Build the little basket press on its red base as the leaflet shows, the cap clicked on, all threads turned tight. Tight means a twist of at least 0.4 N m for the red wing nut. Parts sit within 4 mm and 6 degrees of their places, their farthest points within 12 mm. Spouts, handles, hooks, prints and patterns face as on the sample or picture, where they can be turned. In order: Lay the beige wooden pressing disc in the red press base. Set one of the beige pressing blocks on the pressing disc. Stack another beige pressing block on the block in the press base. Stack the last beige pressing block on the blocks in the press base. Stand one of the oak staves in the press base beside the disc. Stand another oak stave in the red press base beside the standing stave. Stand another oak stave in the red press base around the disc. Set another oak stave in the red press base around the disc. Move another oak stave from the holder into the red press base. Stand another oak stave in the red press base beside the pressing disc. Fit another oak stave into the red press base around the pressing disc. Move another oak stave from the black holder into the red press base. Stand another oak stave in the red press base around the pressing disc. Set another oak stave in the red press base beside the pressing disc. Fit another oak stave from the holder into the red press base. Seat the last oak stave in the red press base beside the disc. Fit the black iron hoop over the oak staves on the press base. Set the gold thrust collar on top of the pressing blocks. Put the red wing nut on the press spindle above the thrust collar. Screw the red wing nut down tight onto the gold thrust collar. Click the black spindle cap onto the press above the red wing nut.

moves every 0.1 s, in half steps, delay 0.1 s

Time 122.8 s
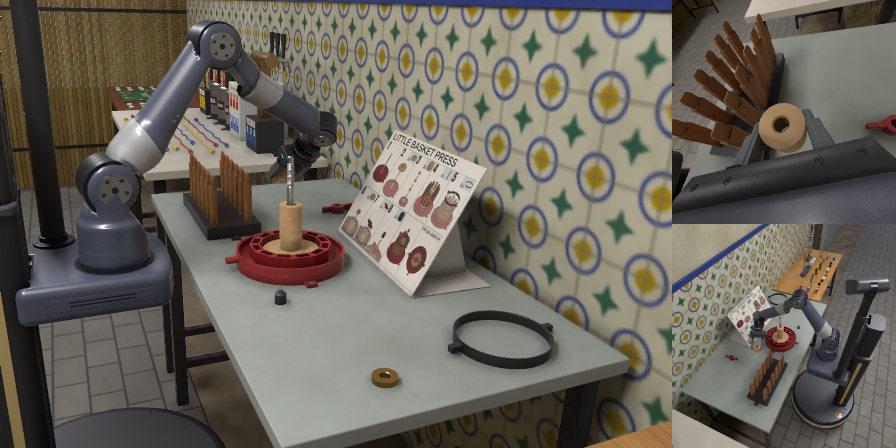C519 R469604659449565557574500567052e438515590

R516436418
R516438418
R515438417
R515438417
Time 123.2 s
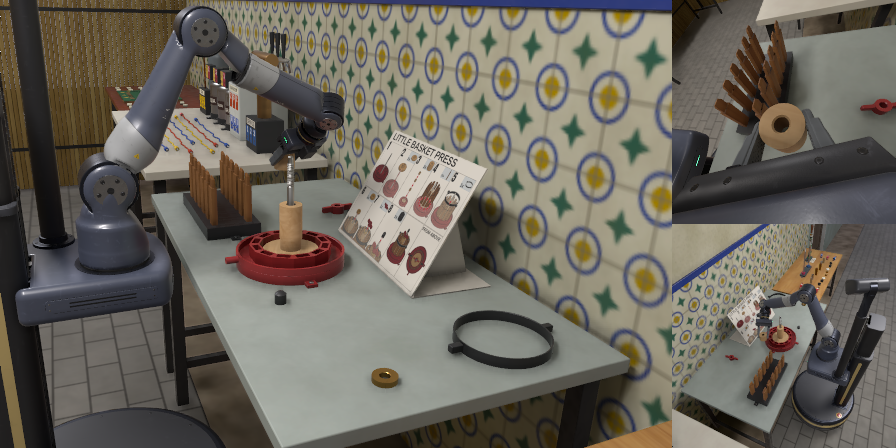C519 R472590641449564557574500567052e433509580

R515440417
R515446414
R514450410
R512458408
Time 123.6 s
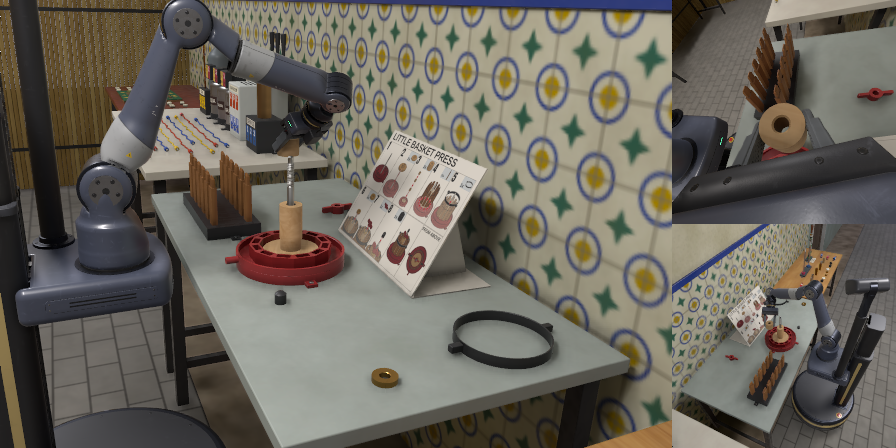C519 R476577622449564557574500567052e429506572

R511464407
R508476415
R506488431
R504500455
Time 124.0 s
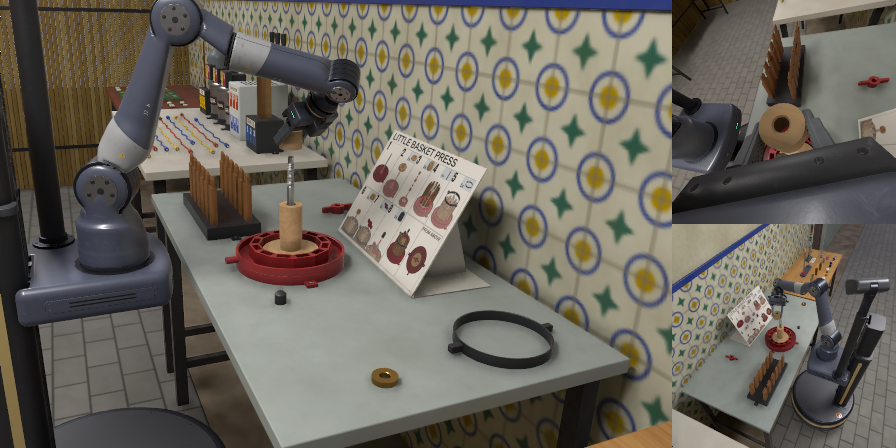C519 R478571603449564557574500567052e428505565

R502508473
R499508490
hold
hold
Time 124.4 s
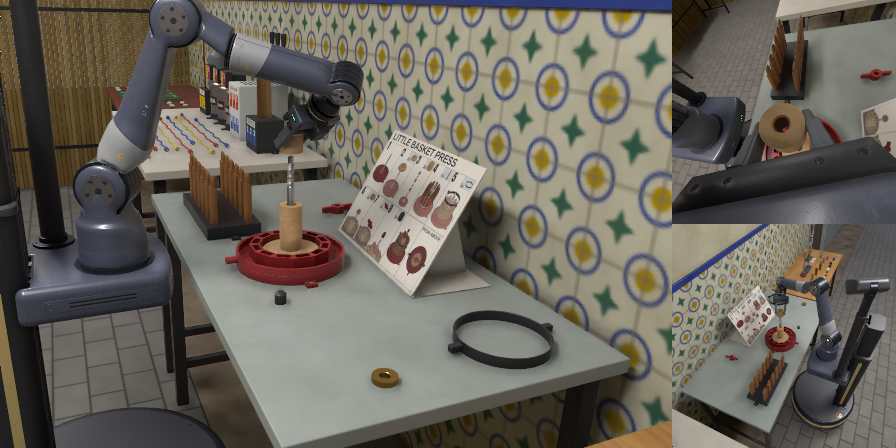C519 R479572598448564556574500567052e429505564

hold
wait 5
R500512500
R500524500
R500534500
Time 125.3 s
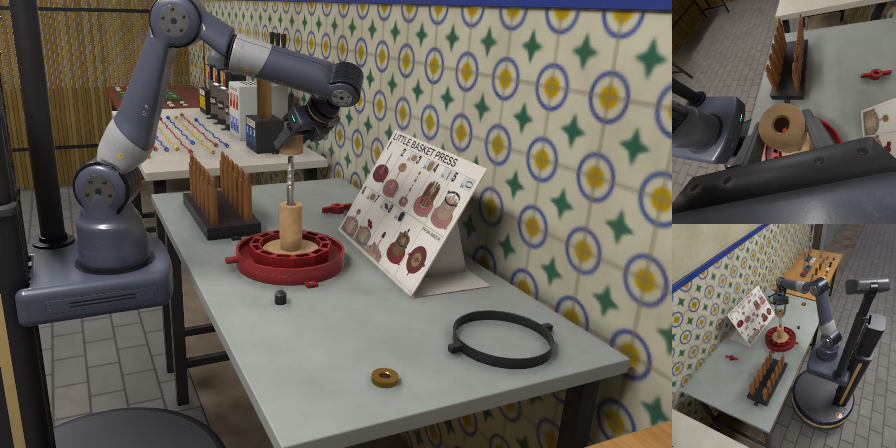C519 R479574598448564556574501567052e430506564

R499542499
R497556500
R499570499
R500578500
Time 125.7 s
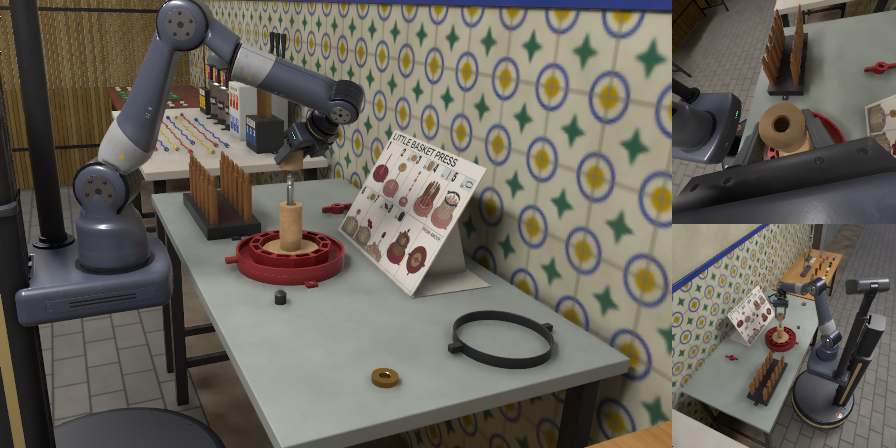C519 R479583598448564556574500567052e433507564

R500576500
R500558500
R500542500
R500526500
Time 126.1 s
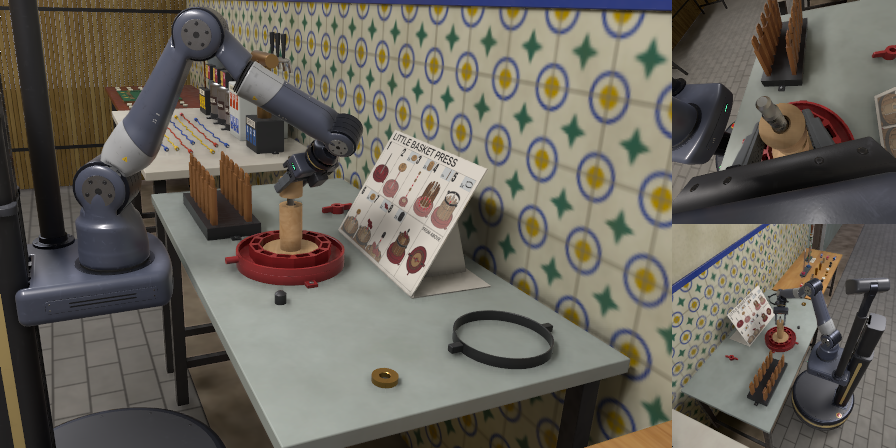C519 R478599598448564557574500567052e441512564

R500516500
R500508500
hold
hold
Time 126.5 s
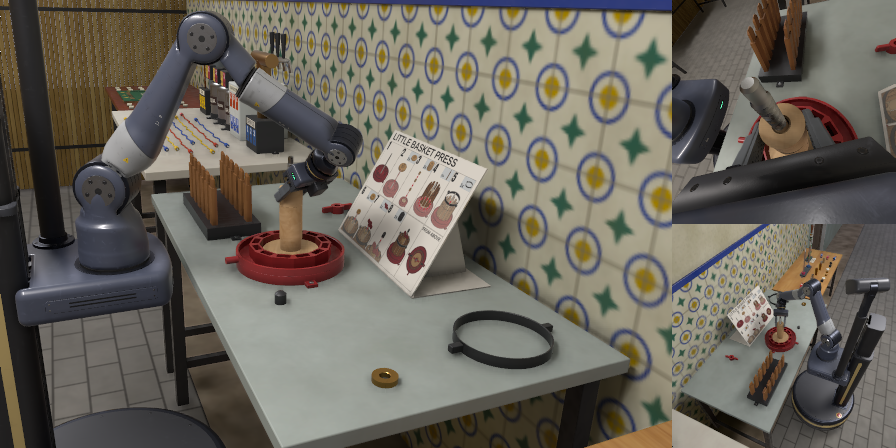C519 R478602598448564556574500567052e441513565

R500502500500500500520
hold
hold
hold
hold
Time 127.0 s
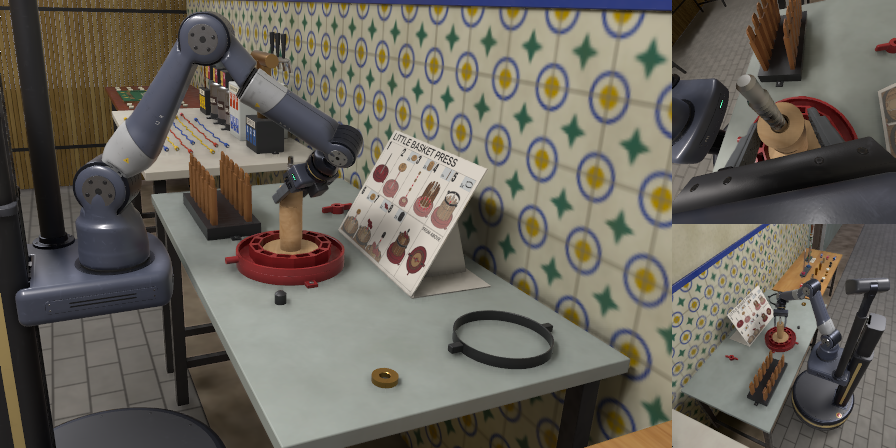C519 R479603598448564556574500567072e442513565

hold
R502492493
R509480486
R513472482
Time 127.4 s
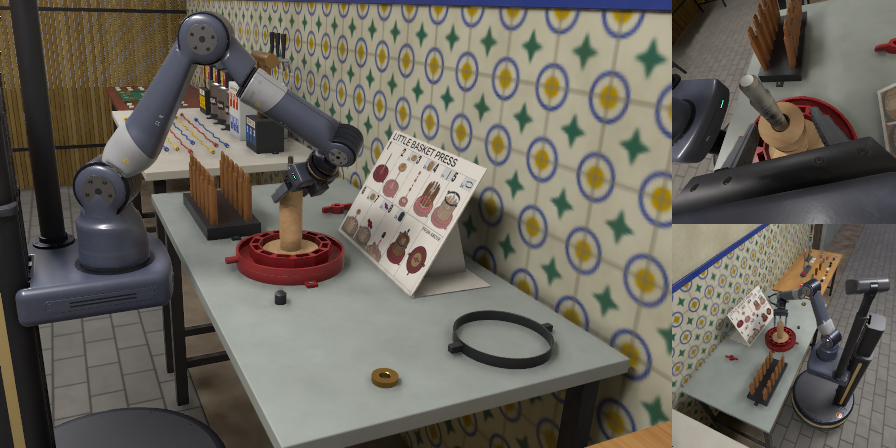C519 R480601597448564556574500567072e441513564

R515474483497502497500
R506476492493504493500
R493472507485508487500
R477462525479510481500
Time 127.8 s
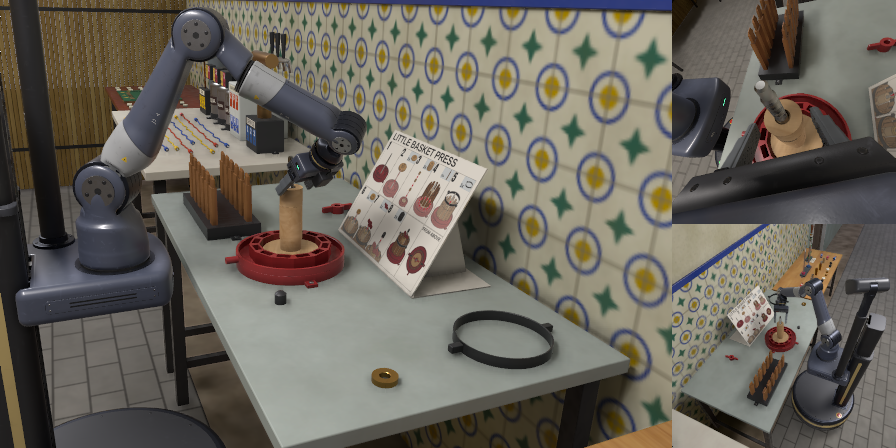C519 R481596595452568555575500566072e439511563

R461454543474512478500
R455458557471514478460
R453476567472514479500
R454502571471512481500
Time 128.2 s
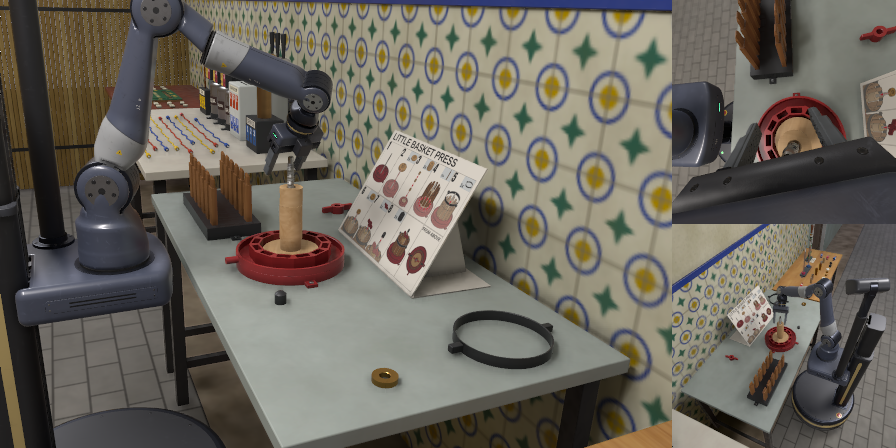C519 R472588607471586541582500557060e414500569

R457530574471512481500
R461550573474514484500
R462564567476512487500
R460572563476510487500
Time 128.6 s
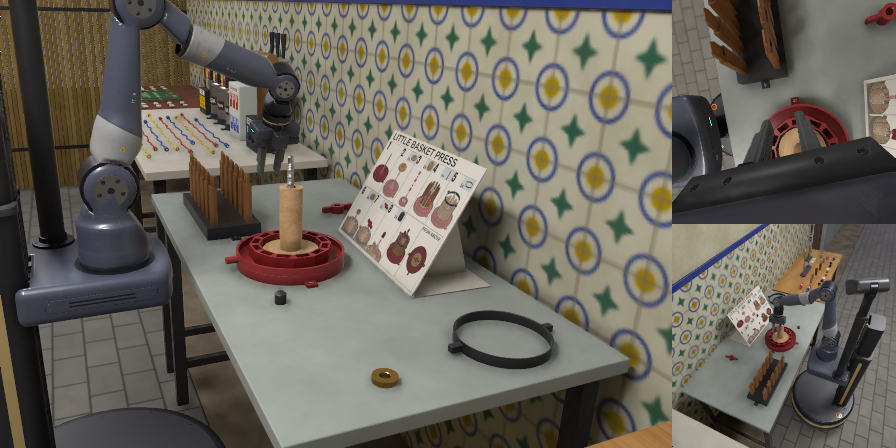C519 R463598623486596523587501549032e407498574

R460576560476510487500
R460574560478512488500
R462566561476512487500
R465544561479510490500
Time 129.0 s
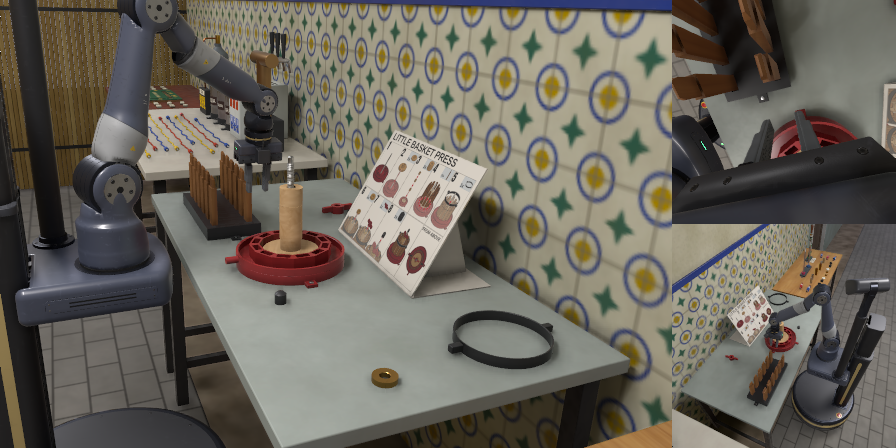C519 R455614637497600505591500542032e410501587

R470520561489506494500
R477504552496504498500
R484498535
R491498520
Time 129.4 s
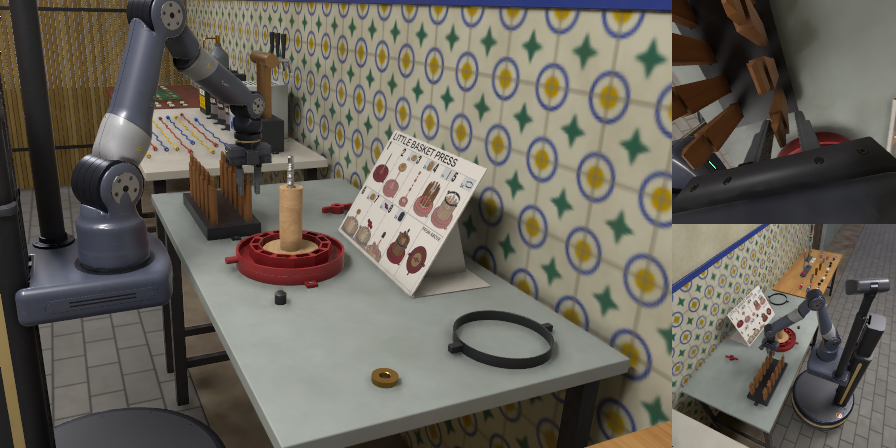C519 R449616648500600499592500539032e410504595

hold
hold
hold
hold
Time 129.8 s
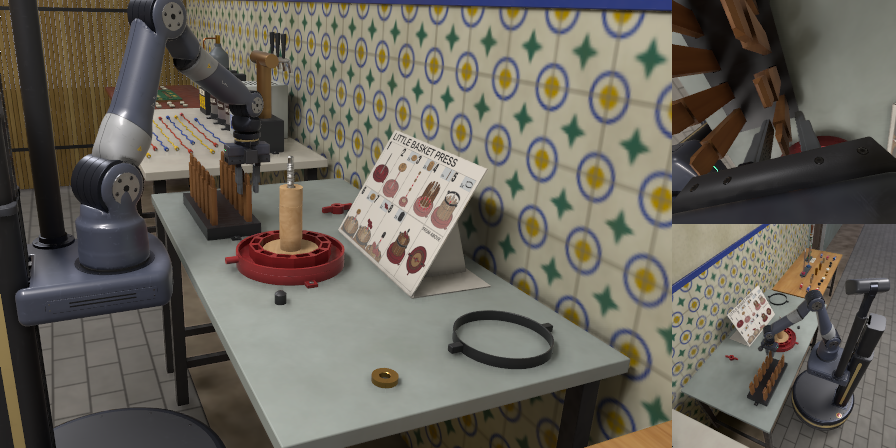C519 R449616649500600499592500539032e410504596

hold
hold
hold
R500498497
R499498496500500500475
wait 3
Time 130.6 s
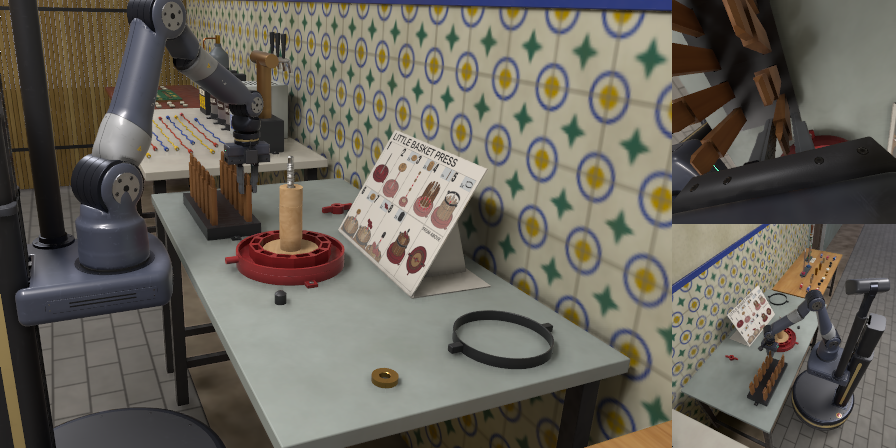C519 R449616649500600499592500539015e410504595

hold
hold
R499496499
R499484499
R501472499
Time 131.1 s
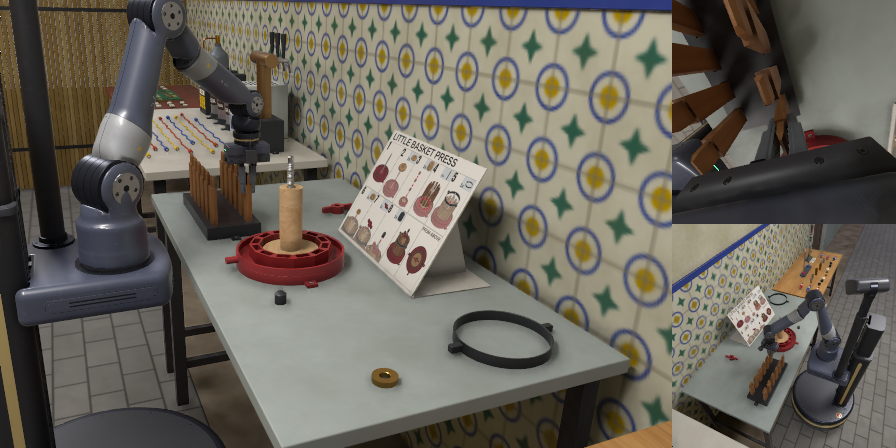C519 R449615649500600499592500539013e410504595

R500466497500498500500
R500468497500494500500
R502474490500486500500
R508480479500476500500
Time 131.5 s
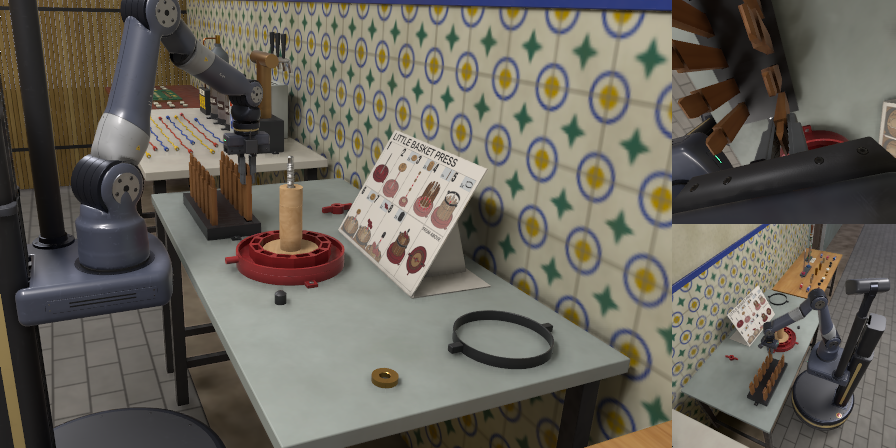C519 R449609648500600499590500544013e408502591

R512478461500470500500
R516478444500466500500
R522476430500464500500
R525478421500464500500
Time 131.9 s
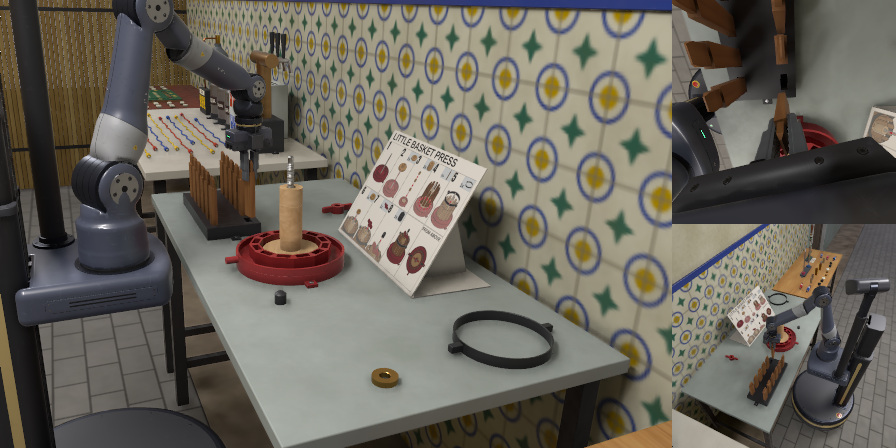C519 R453604637500600500576500565013e405499584

R522482418499464499500
R520484420499464499500
R519486421500464500500
R519488421500464500500
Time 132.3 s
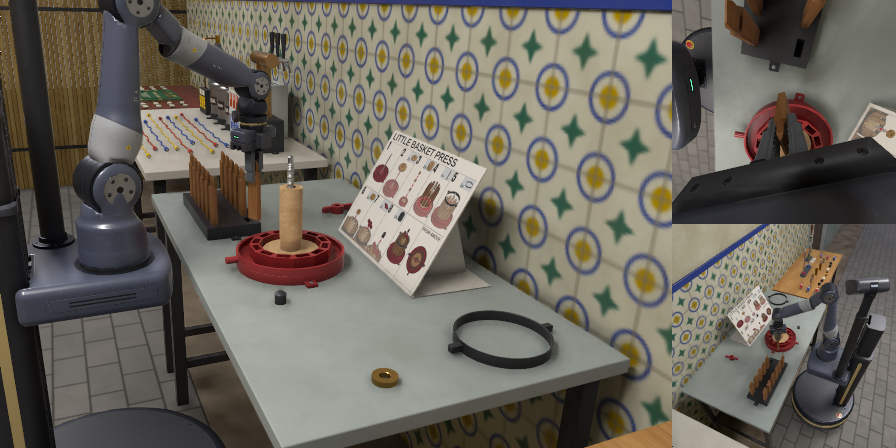C519 R457600620500600500556500583013e401497574

R519486421499464499500
R519486421497464500500
R520484420497464500500
R523480420500464500500
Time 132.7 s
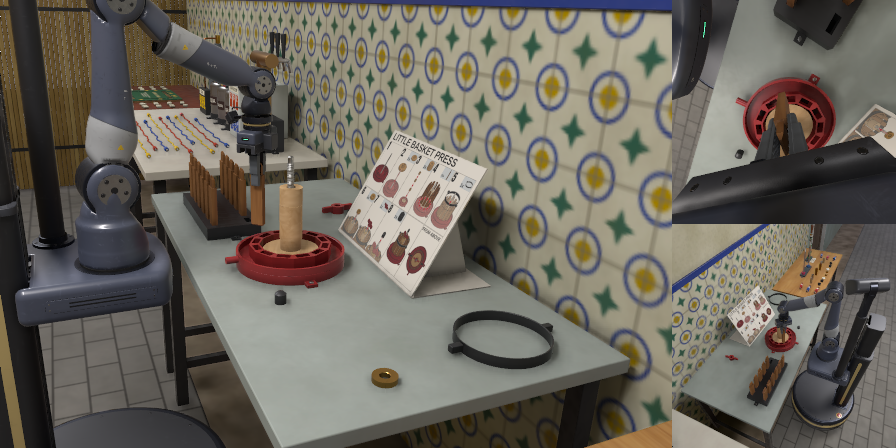C519 R462597602500600500531501595013e397496568

R527480421500464500500
R534482423499464499500
R546486432497464500500
R557492441499464501500
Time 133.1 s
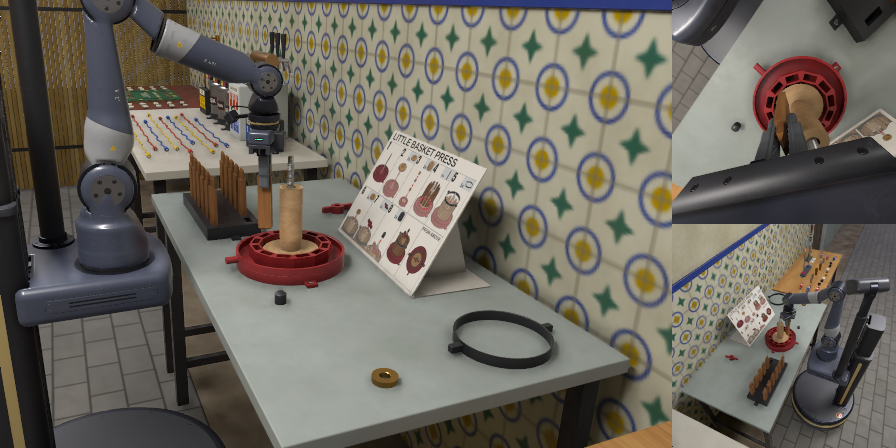C519 R468594588500600500508500600013e395496566

R565500452500464500500
R569508465499464499500
R567520475499464499500
R557530484499466499500
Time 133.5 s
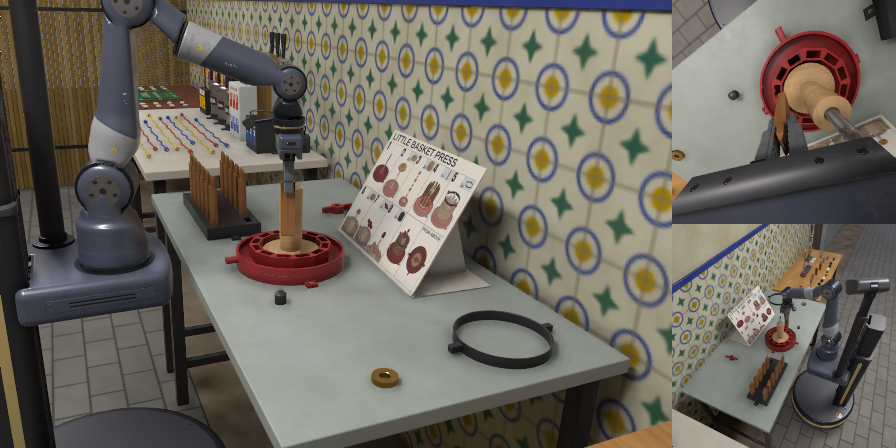C519 R484596578499600499477500597013e409498567

R536532491500472500500
R516530496500478500500
R507526499
R500520500500496500500
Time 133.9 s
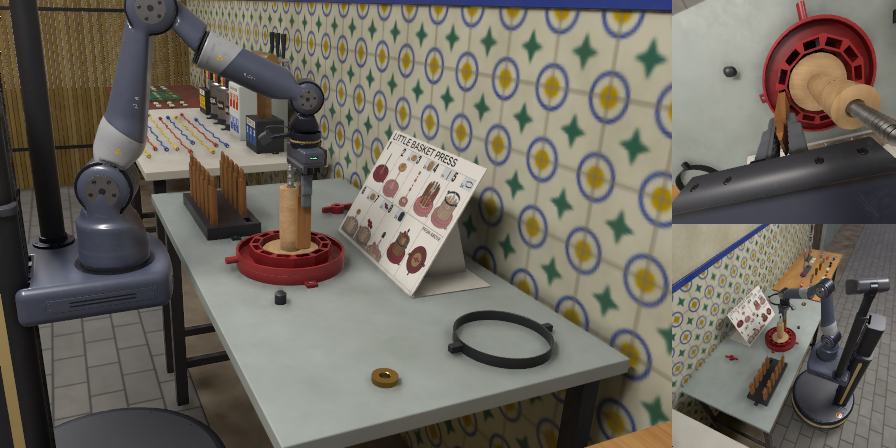C519 R489602577499600499461500592013e417500568

R500512500
hold
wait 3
R497498500
hold
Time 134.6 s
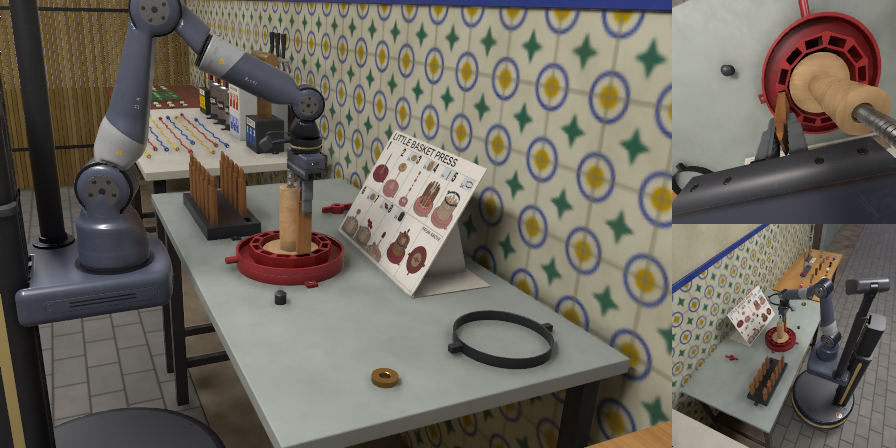C519 R489604577499600499461500592013e418501568

R497500500
hold
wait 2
R499502499501500499500
R497506500
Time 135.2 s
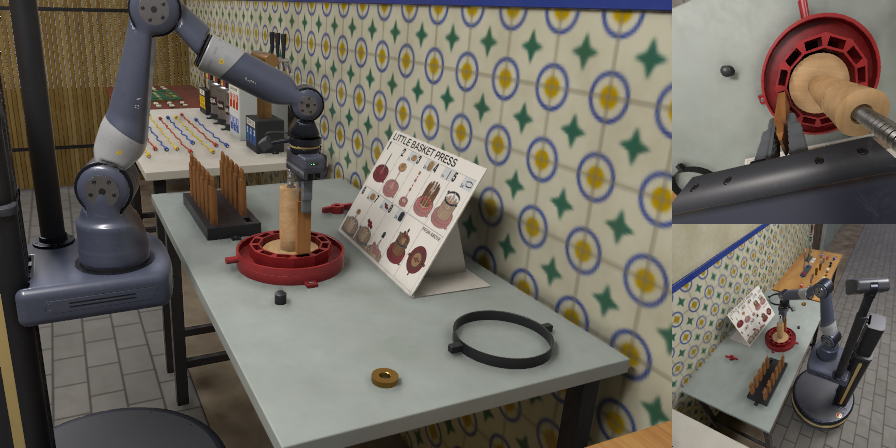C519 R489604577499600500461500592013e418501568

R497510500
R499518499
R499530499
R500540500
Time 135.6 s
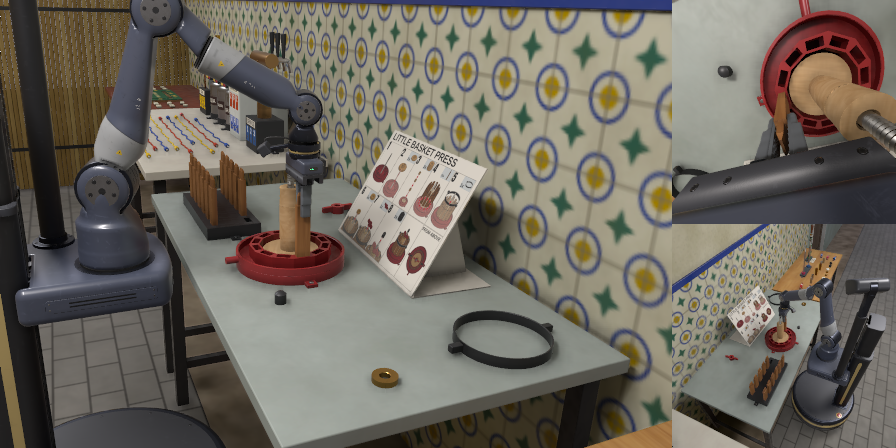C519 R489608577499600500461500592013e420501568

R500536500
R500526500
R500514500
hold
